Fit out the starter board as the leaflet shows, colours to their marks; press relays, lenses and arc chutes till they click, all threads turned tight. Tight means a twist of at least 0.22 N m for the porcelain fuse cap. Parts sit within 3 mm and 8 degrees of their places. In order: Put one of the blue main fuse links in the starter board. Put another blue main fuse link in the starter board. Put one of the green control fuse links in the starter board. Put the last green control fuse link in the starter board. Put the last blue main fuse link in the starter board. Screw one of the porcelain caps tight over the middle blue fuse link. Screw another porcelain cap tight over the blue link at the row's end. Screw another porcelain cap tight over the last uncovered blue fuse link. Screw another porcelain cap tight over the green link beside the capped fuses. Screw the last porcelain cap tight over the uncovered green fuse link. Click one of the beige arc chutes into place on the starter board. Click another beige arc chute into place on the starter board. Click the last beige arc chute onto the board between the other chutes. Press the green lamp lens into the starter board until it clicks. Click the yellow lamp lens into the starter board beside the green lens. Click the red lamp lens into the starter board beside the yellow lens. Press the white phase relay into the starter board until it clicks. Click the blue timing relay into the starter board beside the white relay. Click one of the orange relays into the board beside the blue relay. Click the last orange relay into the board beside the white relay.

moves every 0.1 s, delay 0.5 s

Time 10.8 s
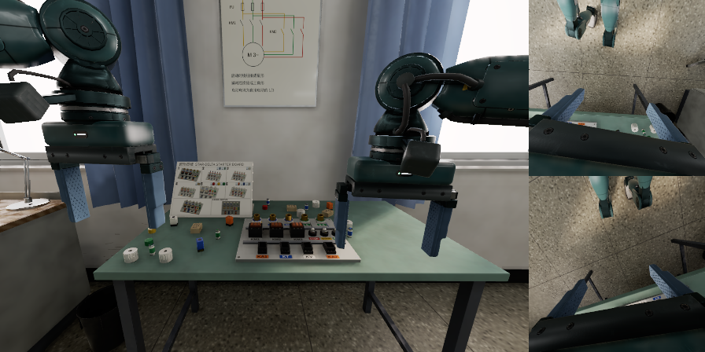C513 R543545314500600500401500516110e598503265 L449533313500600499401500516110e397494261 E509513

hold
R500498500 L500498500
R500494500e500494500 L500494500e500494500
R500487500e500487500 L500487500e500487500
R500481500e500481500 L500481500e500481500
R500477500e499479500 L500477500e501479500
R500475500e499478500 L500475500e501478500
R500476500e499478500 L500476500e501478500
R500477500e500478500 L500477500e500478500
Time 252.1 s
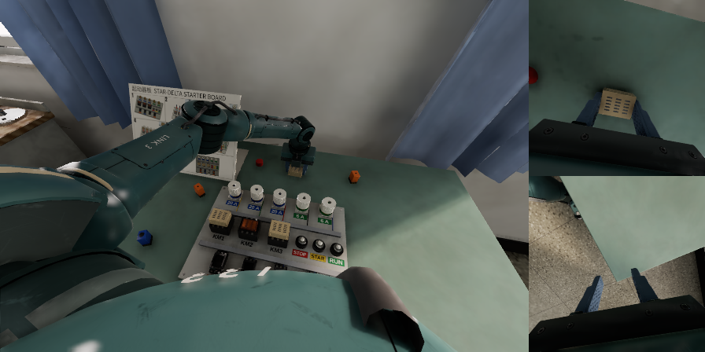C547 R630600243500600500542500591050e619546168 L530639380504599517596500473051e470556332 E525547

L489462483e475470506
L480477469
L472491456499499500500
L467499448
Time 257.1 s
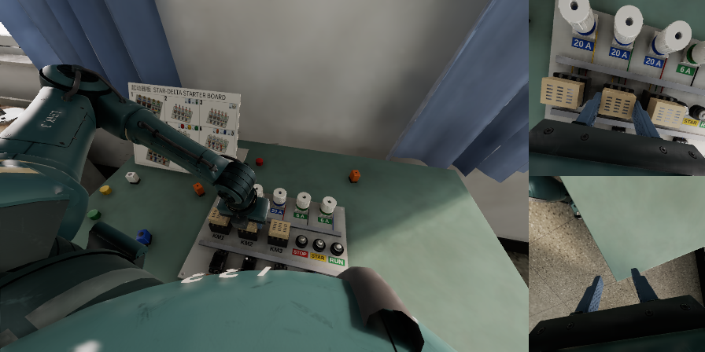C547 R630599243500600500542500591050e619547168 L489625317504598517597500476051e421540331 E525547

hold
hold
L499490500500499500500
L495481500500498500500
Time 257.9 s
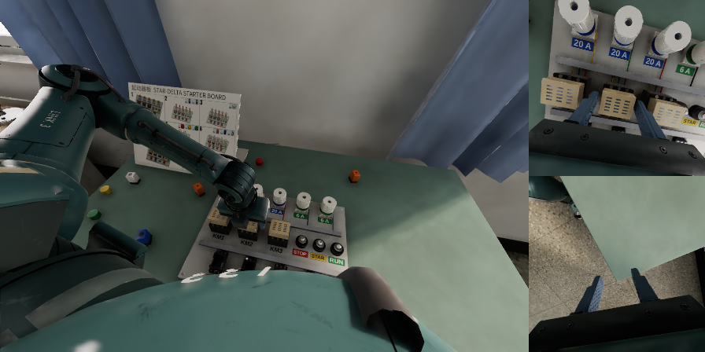C547 R630599243500600500542500591050e619546168 L489624317504599517597500476064e421540331 E525547

L437500507497480500500e439507442
L436501507497479500500
L436501507497479500500
L435502507497479500500
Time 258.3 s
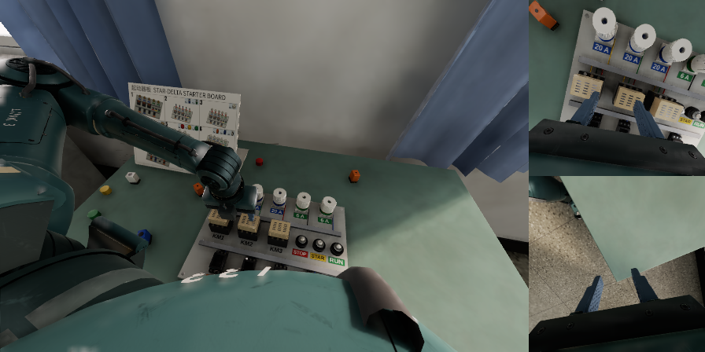C547 R630599243500600500542500591050e619546168 L480615319503599516599499487056e411537326 E525547

L435501507498479500500
L436501507498479500500e483514437
L435500508498479499500e490514443
L437500508498479499500e495511454
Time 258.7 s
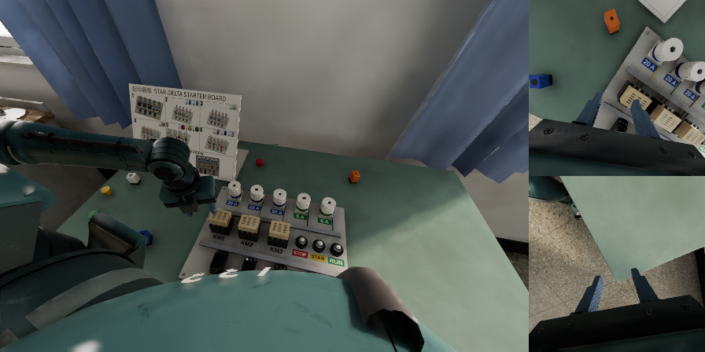C547 R630600243500600500543500591050e619546168 L454616322499599512599499515051e386540303 E525547

L436501507498479499500e499507465
L436501508498479499500e500504474
L436501508498480499500e501504483
L436500508498480498500e501504489
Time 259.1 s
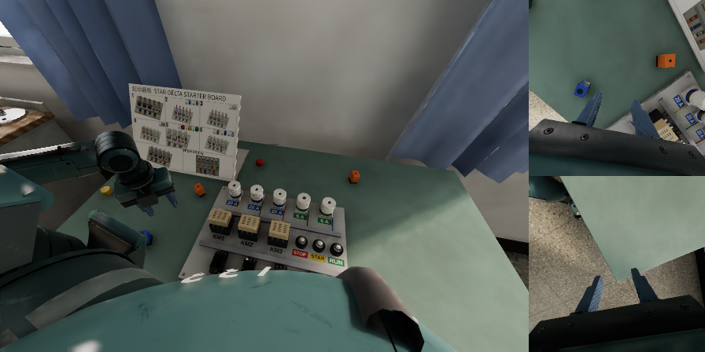C547 R630600243500600500542500591050e619547168 L427616324497600508590500544051e374547274 E525547

L437501508498480498500e500501494
L439502508499480499500e500501502
L448508507499483499500e500502506
L459515506499486499500e500502510
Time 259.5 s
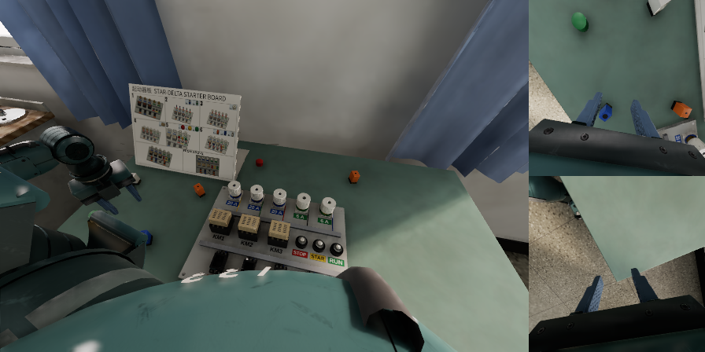C547 R630600243500600500542500591050e619547168 L400616328497600504572500569051e373550258 E525547

L473524504499491500500e500502511
L487529502500496500500e500502509
L496524501e501504505
L499517501
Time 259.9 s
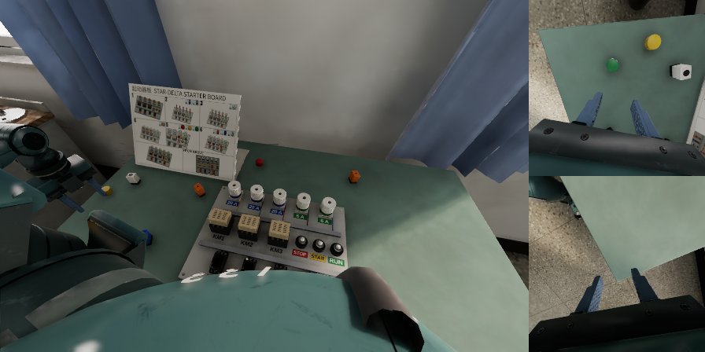C547 R630600243500600500542500591050e619547168 L375617331499600501550500587051e373551255 E525547

L501508501500500501500
hold
hold
hold
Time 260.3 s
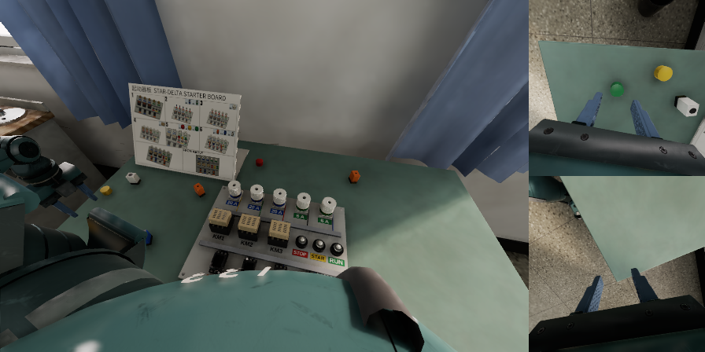C547 R630599243500600500542500591050e619546168 L365626332501600500540500592051e373552259 E525547

hold
L500506500500500500490
L499513500
L499517500
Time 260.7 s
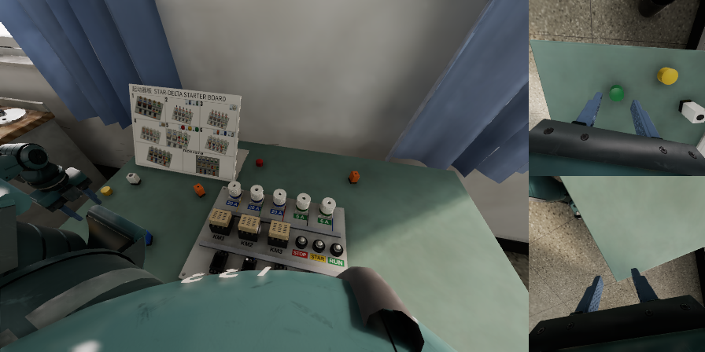C547 R630600243500600500542500591050e619546168 L365630332500600500540500592051e373553260 E525547

L500517500
L500513500
L500509501
hold
L500502500
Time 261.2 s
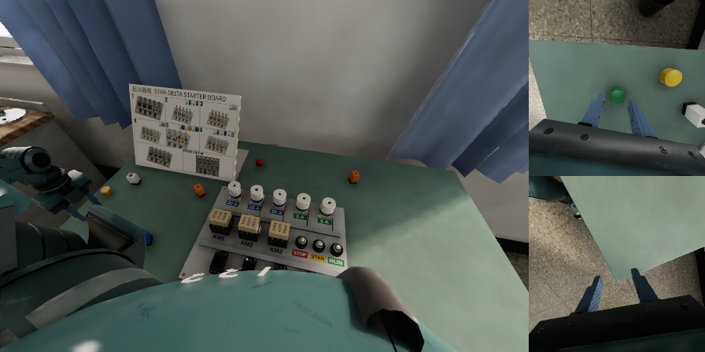C547 R630600243500600500542500591050e619546168 L365633332500600500540500592041e373553261 E525547

hold
L500500499500499500460
L500500500
L500500500500500500500
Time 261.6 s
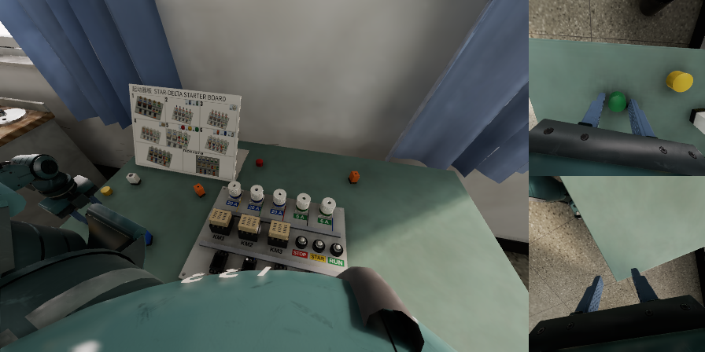C547 R630600243500600500542500591050e619546168 L365638332500600500540500592041e373554263 E525547

hold
hold
hold
hold
hold
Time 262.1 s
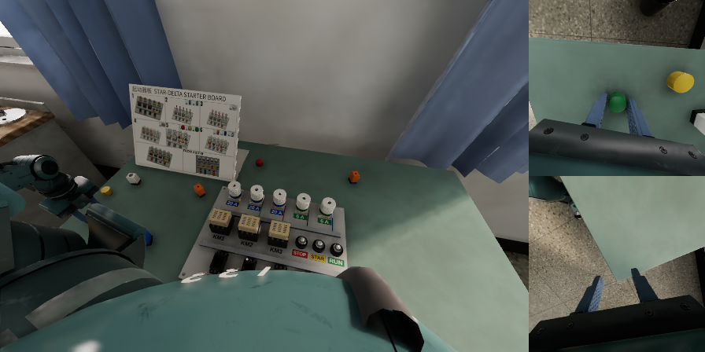C547 R630600243500600500542500591050e619546168 L365638332500600500539500592030e373554263 E525547

L500490500
L499477500
L500463499e499497487
L502454499e499496487
L512457497e499496488
L526467496e500498489
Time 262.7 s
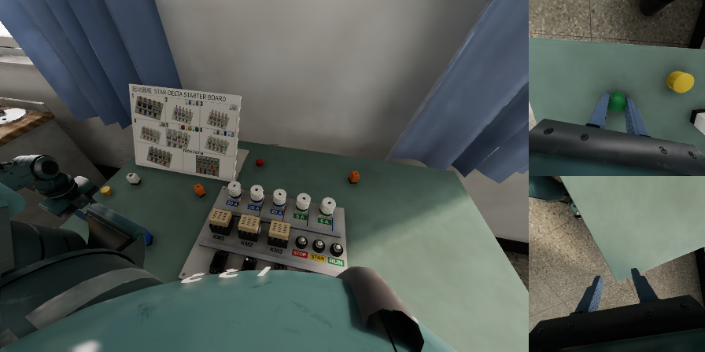C547 R630600243500600500542500591050e619546168 L365638332500600500540500592028e373554263 E525547

L544482493
L557492492
L563499490e500500499
L566500489e500501504
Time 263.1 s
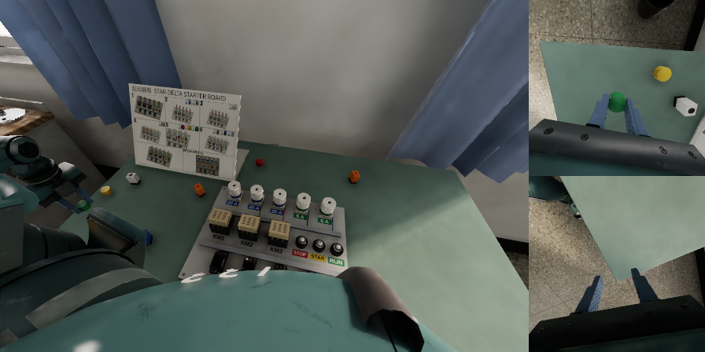C547 R630600243500600500542500591050e619546168 L365622332500600500540500592028e373552259 E525547

L567500489e500500512
L567500490e500498521
L567500490e500497528
L567499490499500499500e501495537
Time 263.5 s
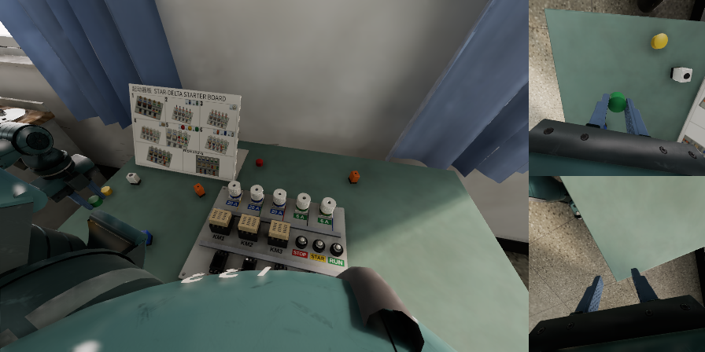C547 R630600243500600500542500591050e619546168 L384615329499600500540500592028e373551255 E525547

L566499489e505490548
L566500490e510487558
L566500489e517483566
L565499490
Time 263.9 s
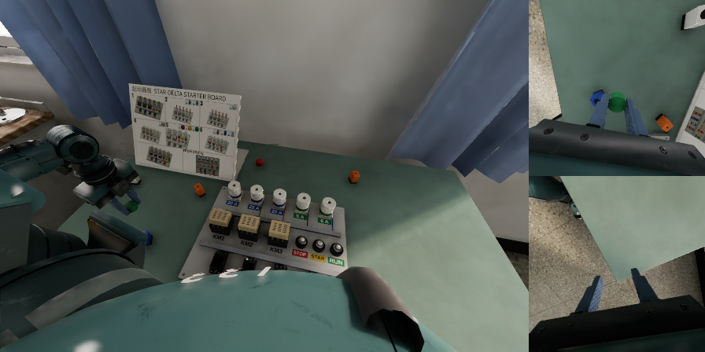C547 R630600243500600500542500591050e619546168 L411615324499600500539500592028e373551259 E525547

L565500490
L566500490
L567500490
L566500490499500500500
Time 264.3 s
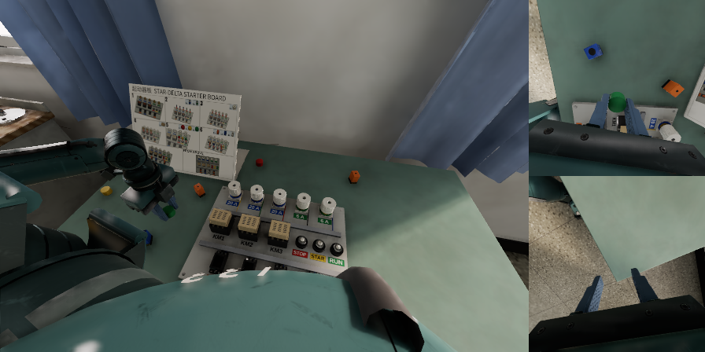C547 R630600243500600500542500591050e619546168 L439615320499600500540500592028e375547278 E525547

L566500490
L566500491
L567500491
L567500491
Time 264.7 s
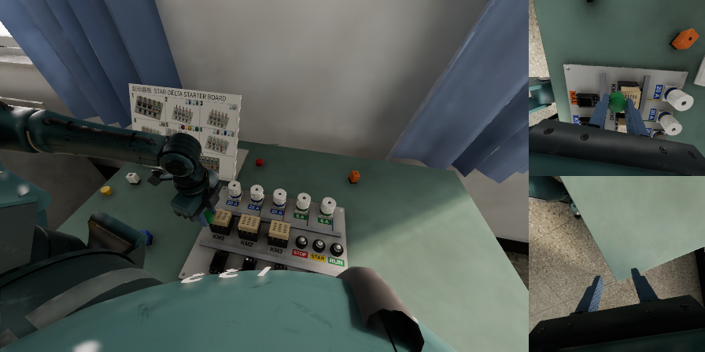C547 R630600243500600500542500591050e619546168 L466615316500600501540500592028e391538309 E525547

L568499491
L567499491e569501505
L567499491
L567500491
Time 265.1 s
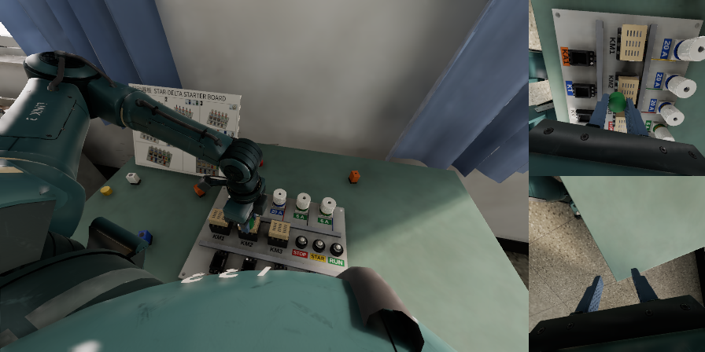C547 R630600243500600500542500591050e619546168 L493615311499600500540500592028e421536330 E525547

L562504491
L555508493
L540517495
L524523498
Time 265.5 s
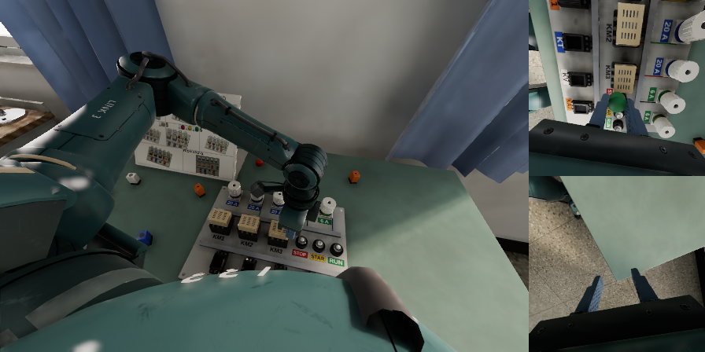C547 R630600243500600500542500591050e619547168 L521615307500600500540500592028e451537336 E525547

L511523500e513511494
L504517501
L501509501
hold
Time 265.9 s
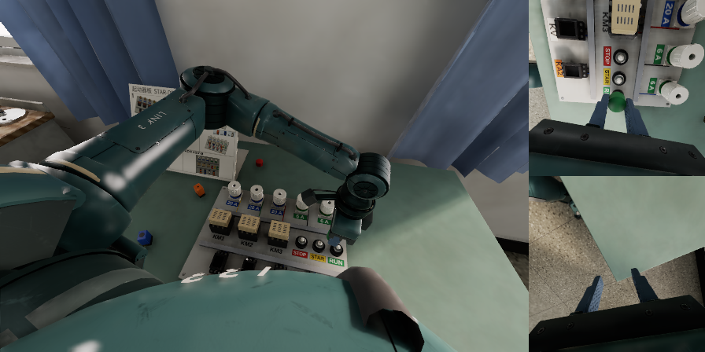C547 R630600243500600500542500591050e619546168 L545618303500600499540501592028e475541332 E525547

hold
hold
hold
hold
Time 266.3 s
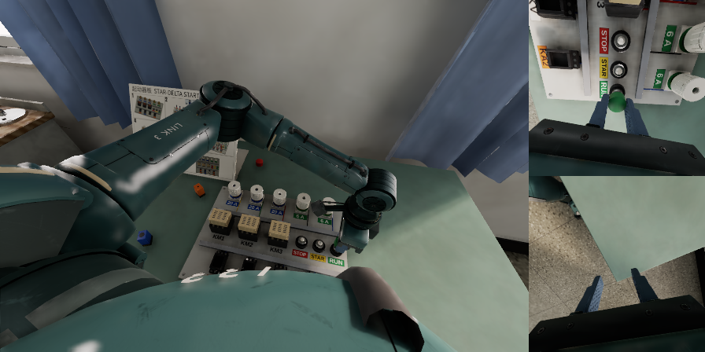C547 R630600243500600500542500591050e619546168 L549626302500600500540500592028e482546329 E525547

hold
L500505500
L501511500
L501513500
L501511500
L500509500
L500507500
L500504500
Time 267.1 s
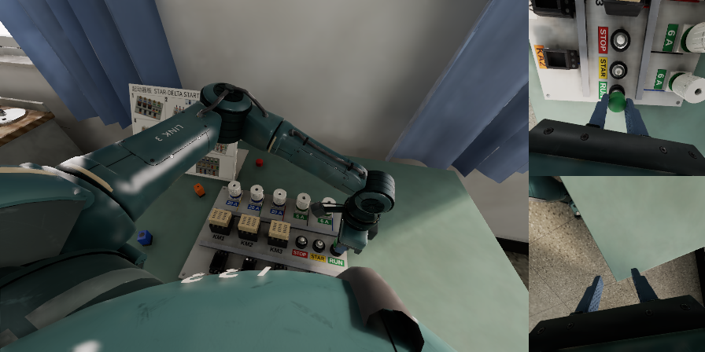C547 R630600243500600500542500591050e619546168 L549628302500600500540500592028e482547329 E525547

hold
hold
L500504500
L500507500
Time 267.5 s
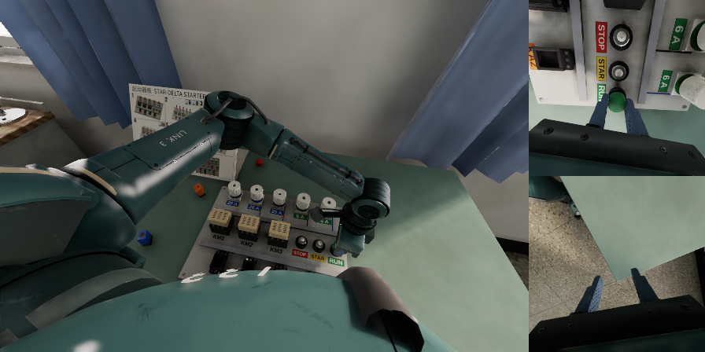C547 R630600243500600500542500591050e619547168 L549632302501600500540500592028e483550328 E525547

L500509500
L499510500
L499510500
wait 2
L499505500
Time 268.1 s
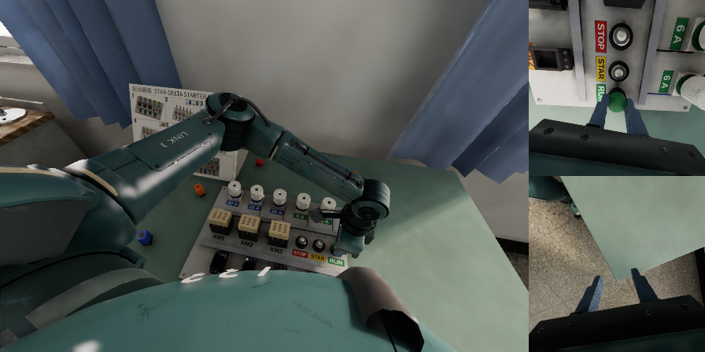C547 R630600243500600500542500591050e619547169 L550633302500600500540500592028e483550328 E525547

L499501500
L499499500
L499498500
hold
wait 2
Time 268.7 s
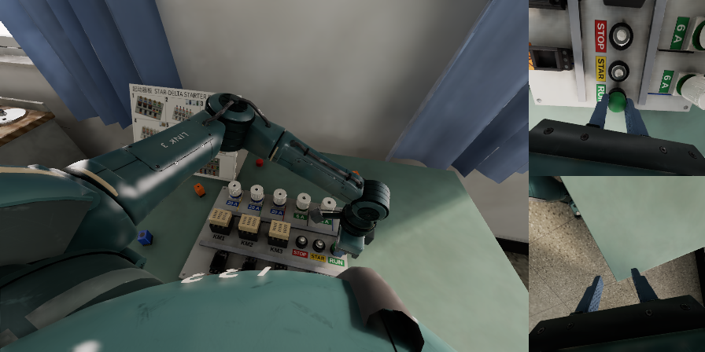C547 R630600243500600500542500591050e619547169 L550633302500600500540500592028e483551328 E525547

L499499500500500500513
hold
hold
hold
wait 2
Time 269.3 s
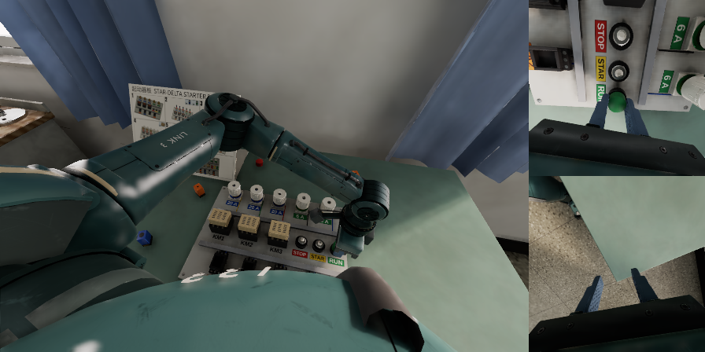C547 R630600243500600500542500591050e619546168 L549633302501600500540500592028e483551328 E525547

hold
L500491500
L500480500
L496468501e494478505
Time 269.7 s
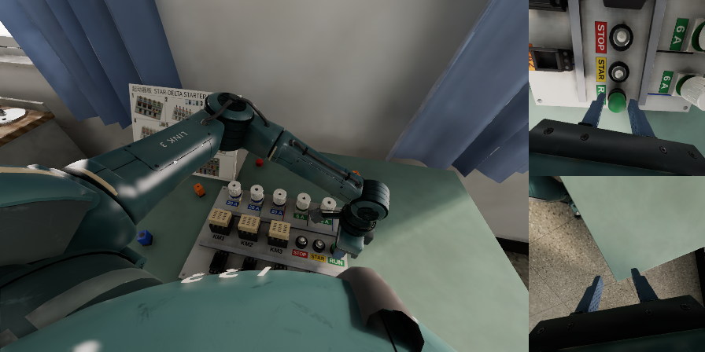C547 R630600243500600500542500591050e619546168 L549632302501600500540500592041e483550328 E525547

L489464502500500501510
L475471507500499501500
L460483511
L447494515499498500500
L441499516e442491511
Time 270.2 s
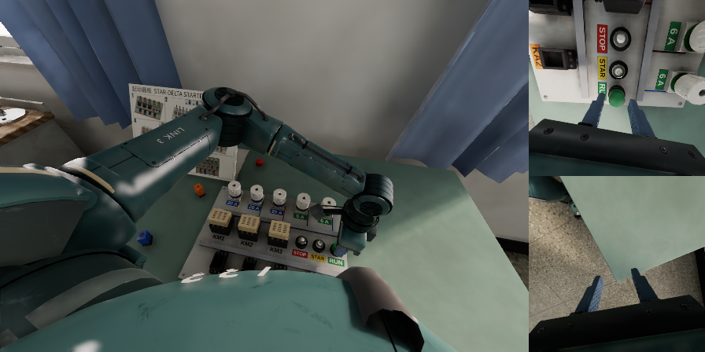C547 R630600243500600500542500591050e619546168 L549627302501600500540500592041e482548329 E525547

L439501516500498500500
L439500517
L438501517500498501500
L438500517
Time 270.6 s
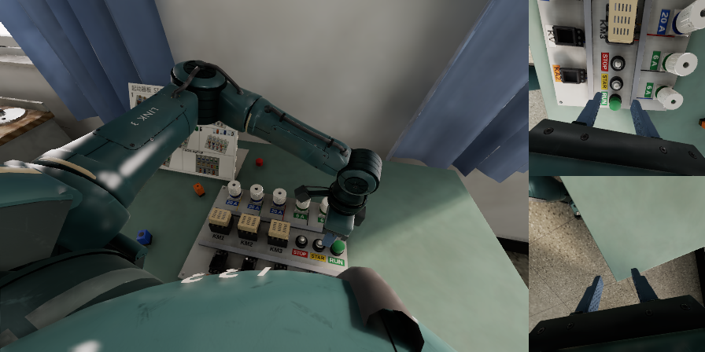C547 R630599243500600500542500591050e619547168 L537616306500600500539500592051e472539333 E525547

L438500517500498500500
L439500517e434496475
L440501517500498500500
L439501517
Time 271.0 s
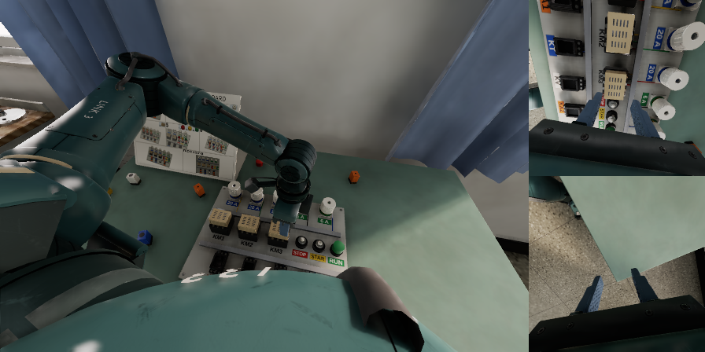C547 R630600243500600500542500591050e619546168 L512617313501600500537499593051e446537336 E525547

L438501517500498501500
L439500518
L440500518500498500500
L439501518
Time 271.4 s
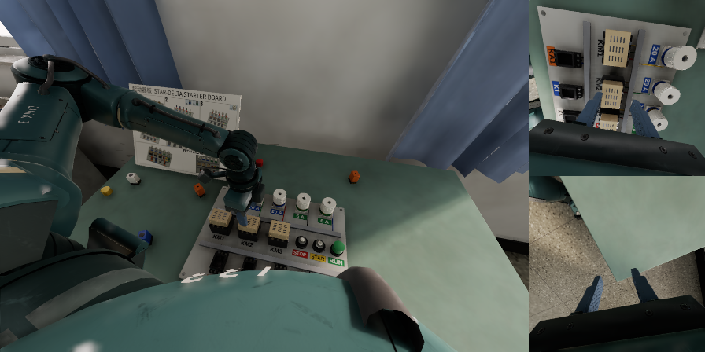C547 R630600243500600500542500591050e619547168 L486617321501600500535499594051e417537329 E525547

L439501518500498501500
L439501518
L438500518500498501500e483510459
L438500518e487512464
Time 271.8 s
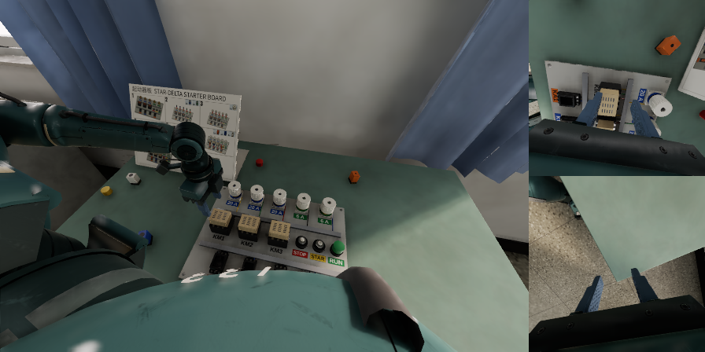C547 R630600243500600500542500591050e619547168 L460617328501600500532500595051e393539311 E525547

L439500518501499500500e490509469
L438501518501499500500e494506477
L438501518501498501500
L438500519
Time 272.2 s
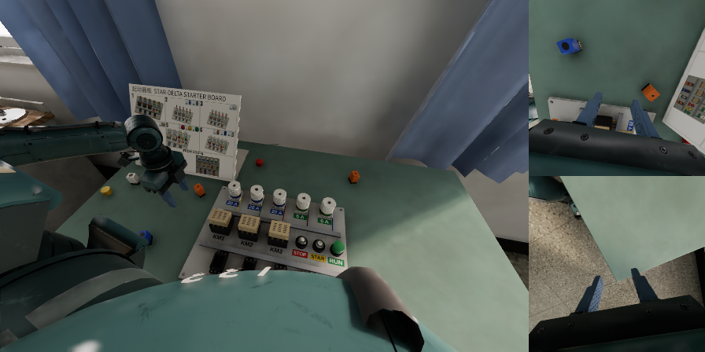C547 R630600243500600500543500591050e619546168 L434617335500600499530501595051e379543291 E525547

L439500518500498501500
L439500518
L439501518501498501500e502501509
L441502518e503499514
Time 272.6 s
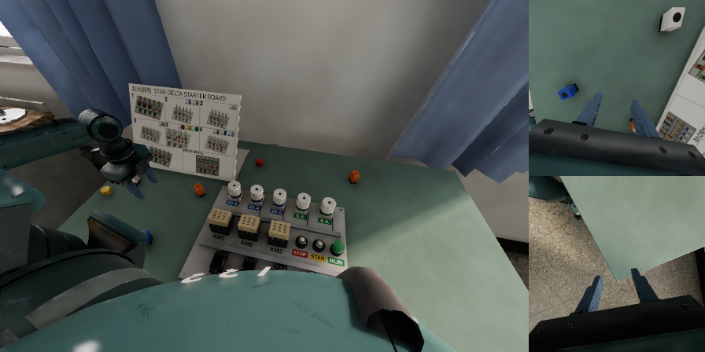C547 R630600243500600500542500591050e619547168 L408617343501600500528500596051e375546278 E525547

L447506516e505497520
L456513514500499501500e508496523
L471521510e508496522
L485526507e507494521
